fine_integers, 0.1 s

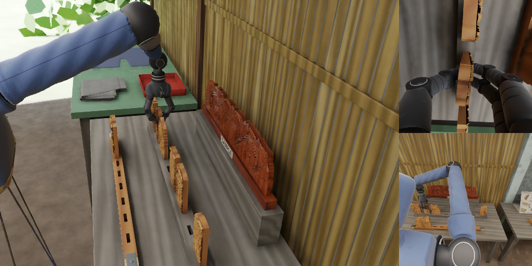R 752 191 155, 0 0 -100, -100 8 0, 16, tips 0 -21 175, 15 19 177, -15 16 178. Base. Camera 384 -1250 898, 32 82 -48, 94 -35 4
75168,19132,15544,21301,-23038,-35,1582,0,-2104,17549,1517,1864,17654,-1517,1593,17771,0,0,0

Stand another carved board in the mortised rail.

75174,19134,15600,21291,-23045,-20,0,0,-37,16658,1517,480,17120,-1517,-511,16968,-4,-1,2
